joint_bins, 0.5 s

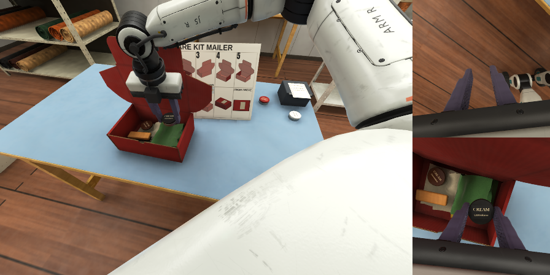R joints 114 23 -116 92 -78 76 -80, 513 -125 134, 13 -10 -99, -59 -81 0, 48. L joints 108 72 -99 97 97 -97 27, 439 420 167, 0 0 -100, 3 -100 0, 35. Torso joints 328. Base. Head -32 52. Camera 134 -40 491, 53 -33 -78, -52 -85 0

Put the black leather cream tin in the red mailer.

105 115 123 90 122 120 127 77 128 128 128 128 128 128 128 71 128 128 128 128 128 128
